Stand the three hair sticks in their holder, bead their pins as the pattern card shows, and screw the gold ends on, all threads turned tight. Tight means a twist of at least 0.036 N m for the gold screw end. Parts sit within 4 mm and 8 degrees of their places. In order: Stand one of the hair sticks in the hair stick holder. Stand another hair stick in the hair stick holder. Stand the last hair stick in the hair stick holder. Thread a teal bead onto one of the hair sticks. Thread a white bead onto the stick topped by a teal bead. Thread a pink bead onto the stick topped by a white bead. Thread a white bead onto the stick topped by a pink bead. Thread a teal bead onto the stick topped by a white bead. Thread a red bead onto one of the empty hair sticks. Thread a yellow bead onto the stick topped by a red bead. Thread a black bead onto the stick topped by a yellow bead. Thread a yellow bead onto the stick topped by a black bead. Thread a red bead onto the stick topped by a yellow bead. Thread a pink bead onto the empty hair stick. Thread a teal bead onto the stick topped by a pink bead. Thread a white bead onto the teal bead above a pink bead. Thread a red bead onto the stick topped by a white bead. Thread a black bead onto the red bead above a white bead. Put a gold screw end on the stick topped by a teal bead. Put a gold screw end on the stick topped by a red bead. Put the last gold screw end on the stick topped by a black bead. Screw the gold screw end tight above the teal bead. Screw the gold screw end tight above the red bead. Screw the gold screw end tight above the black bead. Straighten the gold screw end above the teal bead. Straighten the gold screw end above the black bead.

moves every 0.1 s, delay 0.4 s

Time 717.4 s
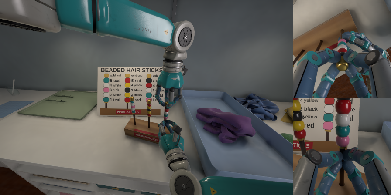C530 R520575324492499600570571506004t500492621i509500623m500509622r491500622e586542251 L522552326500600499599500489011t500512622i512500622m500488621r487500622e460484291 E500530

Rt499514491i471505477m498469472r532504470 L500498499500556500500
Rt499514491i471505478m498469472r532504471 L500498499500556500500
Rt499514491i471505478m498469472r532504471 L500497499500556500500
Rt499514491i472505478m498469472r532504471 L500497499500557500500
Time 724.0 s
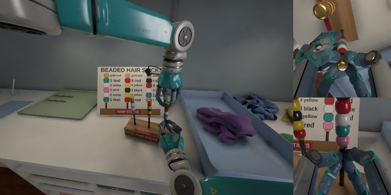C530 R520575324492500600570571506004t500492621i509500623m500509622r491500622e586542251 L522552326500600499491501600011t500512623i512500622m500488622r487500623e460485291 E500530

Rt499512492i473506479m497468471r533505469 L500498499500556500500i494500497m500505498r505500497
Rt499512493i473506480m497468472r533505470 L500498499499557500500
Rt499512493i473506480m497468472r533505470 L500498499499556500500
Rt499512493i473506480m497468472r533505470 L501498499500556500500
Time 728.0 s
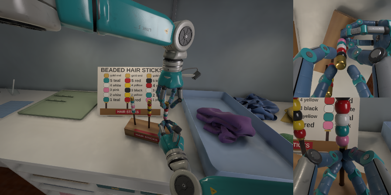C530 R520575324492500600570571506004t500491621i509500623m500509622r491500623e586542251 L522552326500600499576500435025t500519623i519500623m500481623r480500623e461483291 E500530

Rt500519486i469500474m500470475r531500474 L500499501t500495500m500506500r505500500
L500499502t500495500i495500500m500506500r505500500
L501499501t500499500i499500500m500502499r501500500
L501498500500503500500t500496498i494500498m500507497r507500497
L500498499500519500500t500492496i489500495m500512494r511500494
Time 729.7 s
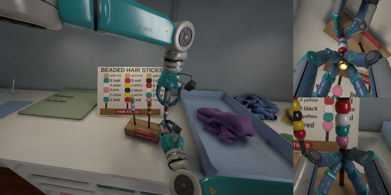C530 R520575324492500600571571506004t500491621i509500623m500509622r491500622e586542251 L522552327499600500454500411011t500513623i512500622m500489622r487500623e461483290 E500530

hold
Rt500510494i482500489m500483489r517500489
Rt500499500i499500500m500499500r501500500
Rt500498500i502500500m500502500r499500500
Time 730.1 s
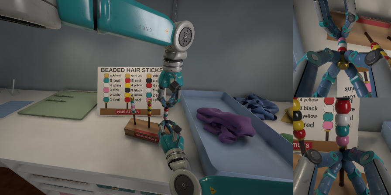C530 R520575324492500600571571506004t500491621i509500623m500509622r491500622e586542251 L522552327500600500421500439012t500513623i512500622m500488622r487500623e461483291 E500530

Rt500497500i503500500m500503500r497500500
Rt500496500i504500499m500504499r497500499
Rt500491501i510500500m500510500r491500500
Rt500492501i511500500m500510500r488500500
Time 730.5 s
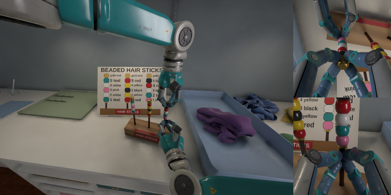C530 R520575324492500600570571506005t500491621i510500623m500510623r490500623e586542251 L522552327500600500421500438012t500513623i512500622m500488622r487500623e461483291 E500530

Rt500493501i508500500m500508501r491500500
Rt500496501i504500501r496500501 Li496501498m499505498r506501497
hold
R500498491 L500499499499500499500i496501498m499505498r506501497
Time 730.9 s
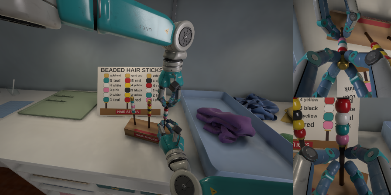C530 R520575324492500600571571506018t500484622i516500622m500516622r485500622e586542251 L522552327500600500421500439012t500513623i512500622m500488622r487500623e461483290 E500530

R501499477e507502492 L500499498498500498500i496501498r506501497
R503499466 L500499497497500498500i496501498r506501497
R503499463 L500499497496500498500i496501498r506501497
R503499472 Li496501497r506501497
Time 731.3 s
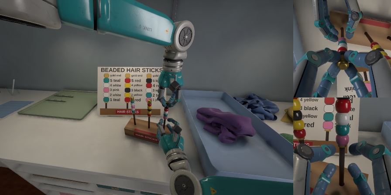C530 R520575324492500600571571506029t500479623i522500623m500521623r478500623e586542251 L522552327500600500421500439012t500513623i512500622m500488623r487500623e461483290 E500530

R501499486 Li495501498r506501498
Li495502498r506502498
Li495502498r506502497
Li495502498r506502497
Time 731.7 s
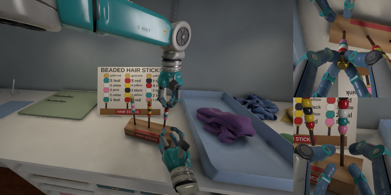C530 R521575311492500600570571506029t500479623i522500624m500521623r478500624e590544246 L522552326503600495421499438012t500513623i512500622m500488623r487500622e461484291 E500530

Li495502498r506502497
Li495502498r505502498
Li495502497r505502497
Li495502497r505502497
Li495502497r506502497
L500499499i496502498r506502498
Lt500494497i496502498r506502498
R499498497500499500500 Lt500496498i497501498m500504498r504501498
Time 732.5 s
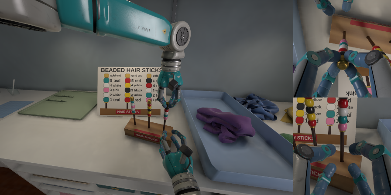C530 R521575309492500600570571506029t500479623i522500624m500521623r478500624e591545244 L522552326503600495421499439012t500513623i512500622m500488623r487500622e461484291 E500530

R495493489500493500500 Lt500499499i499500499m500501499r501500499
R490488481500488500500 Lt500501500i501500500m500499500r499500500
R487486476500485500500 Lt500502500i502500500m500498500r498500500
R485485475500484500500 L500497499t500503500i503500500m500496500r497500500
R485484475500483500500 L500493499503500501500t500504500i504500500m500496500r496500500
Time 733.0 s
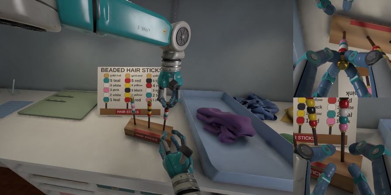C530 R521575308490500600570571507029t500479623i522500624m500521623r478500624e591545244 L522552326503600495421499439012t500514623i513500622m500488623r487500622e461484291 E500530

R485484475500483500500e515490509 L500487499505500503500t500503500m500495500r497500500
R486485475500484500500e513490510 L499477499i503500501r497500500
R487487478500485500500 L497468499501500501500t500501500i503500501m500497500
R492491487500491500500 L487463499m500498501r499500501
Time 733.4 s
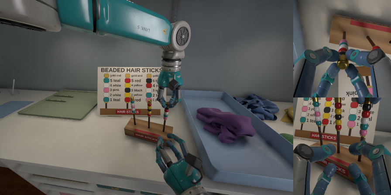C530 R514569298468500595567571522029t500479623i522500624m500521623r478500624e598542245 L522552326503600495421499438017t500516623i515500622m500486622r484500622e461484291 E500530

R497496495 L476463498r499500501
L471467499
L474473499
L485483498e483494503
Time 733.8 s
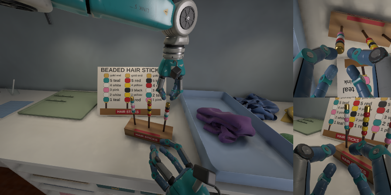C530 R508564288448500585560571536029t500479623i522500624m500521623r478500624e604538248 L521541326500600500421500439024t500519623i518500623m500481623r481500622e458478292 E500530

Le495500501
L500499499
hold
hold
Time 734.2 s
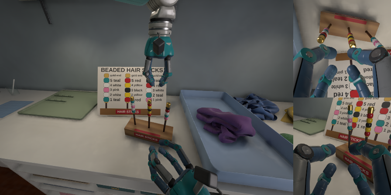C530 R508563288447500585560571537029t500479623i522500624m500521623r478500624e604538249 L510529326500600500421500438025t500519623i519500623m500480623r480500623e445469296 E500530

hold
L489505505500495500500
L477511510500488500500
L469515514500485500500
L469515514501484500500
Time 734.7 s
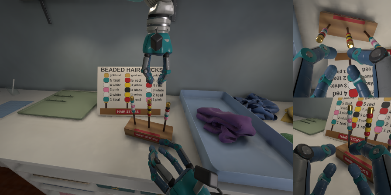C530 R508563288447500585560571537029t500479623i522500624m500521623r478500624e604538249 L509528326500600499421499438026t500519623i519500623m500480623r480500623e443469296 E500530

L469515514501483500500
L471515514500484500500
L476518511500488500500
L482520508500491500500
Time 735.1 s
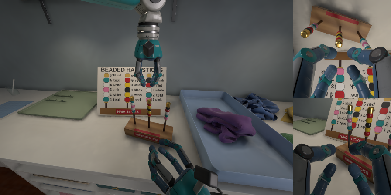C530 R508563288447500585560571537029t500479623i522500624m500521623r478500624e604537249 L502532330500600499430499428026t500519623i519500623m500480623r480500623e437471297 E500530

L491520504500495500500
L498520501
L501518499
L500515499
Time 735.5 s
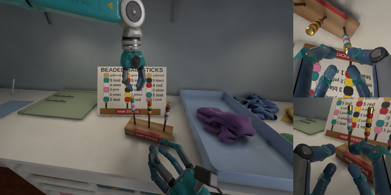C530 R508563288447500585560571537029t500479623i522500624m500521623r478500624e604537249 L489540336500600500448500414026t500519623i519500623m500480623r480500623e429475297 E500530

L500508499
hold
hold
hold
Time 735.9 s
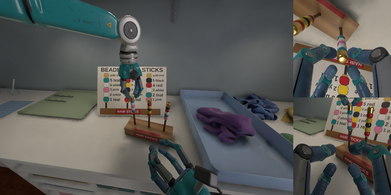C530 R508563288447500585560571537029t500479623i522500624m500521623r478500624e604538249 L487549337500600499452499412025t500519623i519500623m500480623r480500623e429480297 E500530

Lt500496501i496500501m500506500r505500500
hold
Lt500495500i495500500m500506500r506500500
Lt500497499i496500499m500504499r504500499
Lt500494497i491500496m500509496r508500496
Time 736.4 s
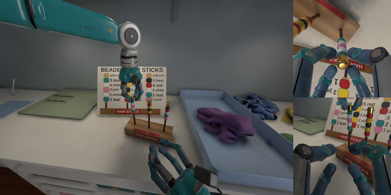C530 R508563288447500585560571537029t500479623i522500624m500521623r478500624e604538249 L487551337500600499452499412025t500519623i519500623m500480623r480500623e429481296 E500530

Lt500498499i497500499m500503499r503500499
Lt500495498i494500497m500507497r507500497
Lt500494497i492500496m500509495r509500496
Lm500510495
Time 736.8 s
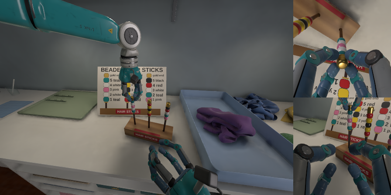C530 R508563288447500585560571537029t500479623i522500624m500521623r478500624e604538249 L487551337500600500452500412015t500514623i515500623m500486624r486500623e429481296 E500530

Li492500496
hold
hold
L501499499499500502500t500494497i491500496r509500495
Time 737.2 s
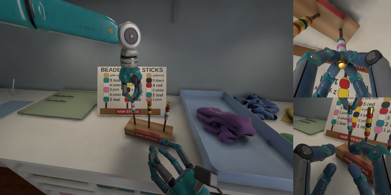C530 R508563288447500585560571537029t500479623i522500624m500521623r478500624e604538249 L487551337500600500452500412012t500513622i513500622m500488623r488500623e429481296 E500530

L502499499498500505500m500510495
L503498500498500506500
L502498500498500506500
L501498499
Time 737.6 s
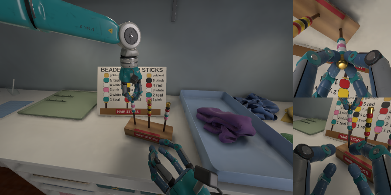C530 R508563288447500585560571537029t500479623i522500624m500521623r478500624e604538249 L487551337500600499452499412011t500513622i513500622m500488623r488500622e429481296 E500530

hold
hold
Lt500495498i494500497m500507497r507500497
Lt500498499i498500499m500503499r503500499
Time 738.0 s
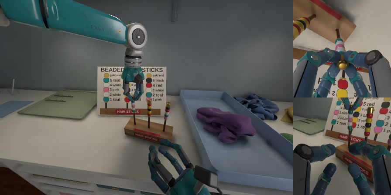C530 R508563288447500585560571537029t500479623i522500624m500521623r478500624e604538249 L488551337492600496452493412011t500513622i512500622m500488623r488500622e435481296 E500530

Lt500501500i501500500m500499500r499500500
Lt500502500i502500500m500498500r498500500
Lt500503500i503500500m500497500r497500500
Lt500504500i504500500m500496500r496500500
Lm500495500
Li503500500r497500500
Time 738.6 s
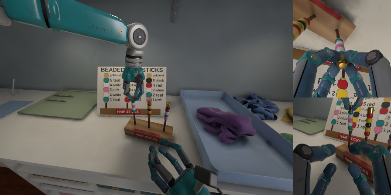C530 R508563288447500585560571537029t500479623i522500624m500521623r478500624e604538249 L488551337491600496452493412014t500514623i514500623m500487623r486500623e436481296 E500530

Lt500502500m500497500r498500500
L500499499i502500500r498500500
hold
hold
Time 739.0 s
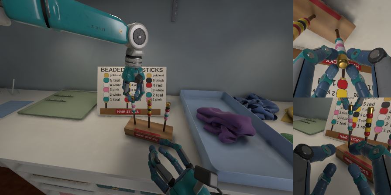C530 R508563288447500585560571537029t500479623i522500624m500521623r478500624e604538249 L488551337491600496453493412022t500518623i517500622m500483623r483500623e436481296 E500530

L500497499
L500492499502500495500
L499486499504501491500
L499478499503503493500
L502470497501505497500
L512466492500507500500
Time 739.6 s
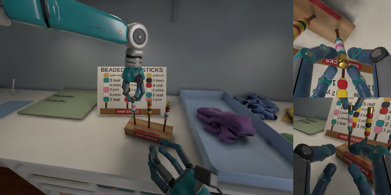C530 R508563288447500585560571537029t500479623i522500624m500521623r478500624e604538249 L488551337492600496452493412025t500520623i519500622m500481623r481500623e436481296 E500530

L521465487500507501500
L526466483500507500500
L528467481500507500500
L528467481500507500500
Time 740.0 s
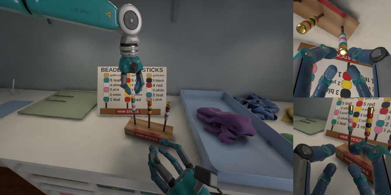C530 R508563288447500585560571537029t500479623i522500624m500521623r478500624e604537249 L489541336500600500448500415026t500520623i519500622m500481623r481500623e429476297 E500530

L528468481499507500500
L525470483499507500500
L522475485500507500500
L513485491
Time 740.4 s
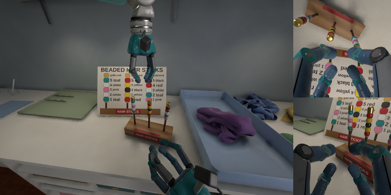C530 R508563288447500585560571537029t500479623i522500624m500521623r478500624e604538249 L500527330500600500439500421026t500520623i519500622m500481623r481500623e434469297 E500530

hold
L499498500
hold
hold
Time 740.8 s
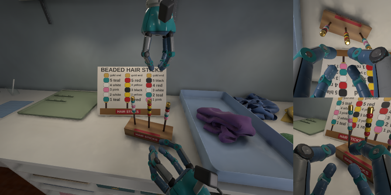C530 R508563288447500585560571537029t500479623i522500624m500521623r478500624e604538249 L510516323500600500431500428026t500520623i519500622m500481623r481500623e442462296 E500530

hold
L506511501500497500500
L513524502500494500500
L517532502500492500500
L518534503500491500500
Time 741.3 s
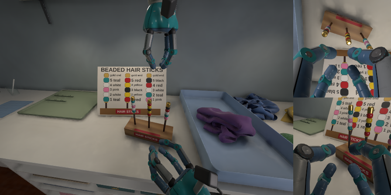C530 R508563288447500585560571537029t500479623i522500624m500521623r478500624e604538249 L510515323500600500431500427026t500520623i519500622m500481623r481500623e443461296 E500530

L517534504500491500500
L517534503501492500500
L514532502501494500500
L509529501500495500500
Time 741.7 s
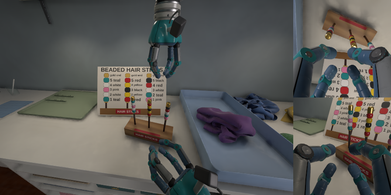C530 R508563288447500585560571537029t500479623i522500624m500521623r478500624e604538249 L515524324500600499437499422026t500520623i519500622m500481623r481500623e448466296 E500530

L504524501
L501521500
L500518499
L500515499
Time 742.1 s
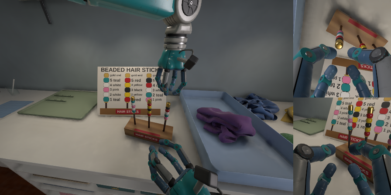C530 R508563288447500585560571537029t500479623i522500624m500521623r478500624e604538249 L522539325499600499446499416026t500520623i519500622m500481623r481500623e458475293 E500530

L500508499
hold
hold
Lt500497500i497500500m500504500r504500500
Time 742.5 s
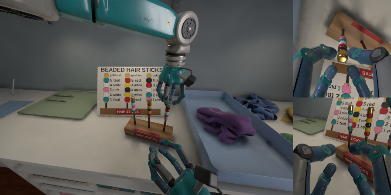C530 R508563288447500585560571537029t500479623i522500624m500521623r478500624e604538249 L523549326500600499448499414026t500520623i519500622m500481623r481500623e461481291 E500530

Lt500496500
Lt500496500i497500500m500505500r505500500
Lt500496500i496500500m500505500r505500500
Lt500497500m500503500r503500500
Lt500499500i499500500
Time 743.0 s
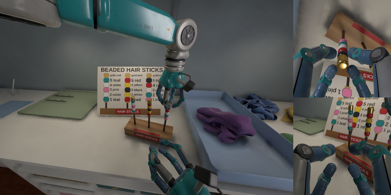C530 R508563288447500585560571537029t500479623i522500624m500521623r478500624e604537249 L523551325500600499448499414025t500519623i519500622m500481623r481500623e461482291 E500530

Lt500496498i495500498m500506497r506500497
Lt500495498i494500497m500508496r508500496
Lt500498499i497500499m500504498r504500498
Lt500498499i497500499m500504498r504500498
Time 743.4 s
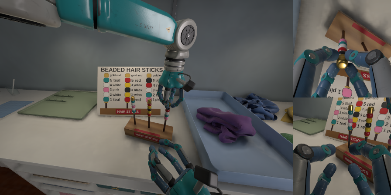C530 R508563288447500585560571537029t500479623i522500624m500521623r478500624e604537249 L523551325500600499448499414014t500514623i515500623m500486623r486500623e461482291 E500530

Lt500497498i496500498m500505497r505500497
Lt500496498i495500497m500506497r506500497
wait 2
L499499500498500498500m500506497
L498499501496500496500t500496498i494500498m500507497r506500497
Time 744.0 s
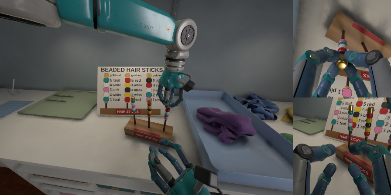C530 R508563288447500585560571537029t500479623i522500624m500521623r478500624e604538249 L523551325500600499448499414012t500513622i513500622m500488622r488500622e461482291 E500530

L497499502495500496500
L497499501495500496500r507500497
L498499500496500498500i494500497
L499498500t500495498
Li493500497
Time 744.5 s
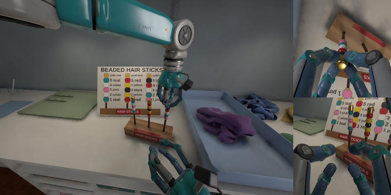C530 R508563288447500585560571537029t500479623i522500624m500521623r478500624e604538249 L522551326502600496448498414012t500513622i513500622m500488622r488500622e460483291 E500530

Lm500508497
Lt500496498i495500497m500506497r506500497
Lt500499499i498500499m500502499r502500499
Lt500501500i501500500m500499500r499500500
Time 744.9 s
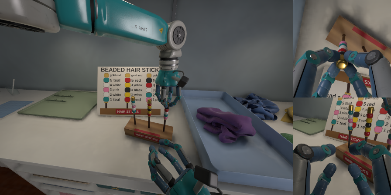C530 R508563288447500585560571537029t500479623i522500624m500521623r478500624e604538249 L522551326506599491448495415011t500513622i513500622m500488622r488500622e460484291 E500530

Lt500502500i502500500m500498500r498500500
Lt500503500i503500500m500497500r497500500
Lt500504500i504500500m500496500r496500500
Li502500500m500496500r496500500
Li502500500m500496500r496500500
Lt500502501i502500501r497500501
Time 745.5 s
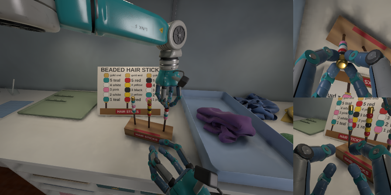C530 R508563288447500585560571537029t500479623i522500624m500521623r478500624e604538249 L522551326506599491448495415014t500514623i515500622m500486623r487500622e460484291 E500530

hold
L500497499501500500500
L500493499505500503500r499500500
L501486499509501506500
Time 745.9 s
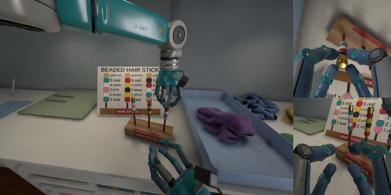C530 R508563288447500585560571537029t500479623i522500624m500521623r478500624e604538249 L522551326506599491448495415022t500518623i517500622m500483623r483500622e460484291 E500530

L501476498506504504500
L498468498502507502500
L492461497500508500500
L486457495500509500500
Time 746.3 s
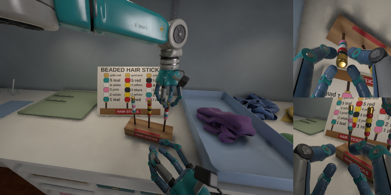C530 R508563288447500585560571537029t500479623i522500624m500521623r478500624e604538249 L522550326504600494448497415025t500519624i519500623m500481623r481500623e459483291 E500530

L482456493500509500500
L480456492500509500500
L482459493500508500500
L484466494500508500500
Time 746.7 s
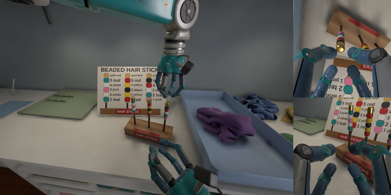C530 R508563288447500585560571537029t500479623i522500624m500521623r478500624e604538249 L520538326500600500441500419025t500520624i519500623m500481623r480500623e456474293 E500530

L491480496
L497492499
hold
hold
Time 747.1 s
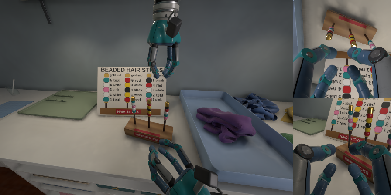C530 R508563288447500585560571537029t500479623i522500624m500521623r478500624e604538249 L512520324500600500431500428025t500520624i519500623m500481623r480500623e445464296 E500530

hold
L500499499
hold
hold
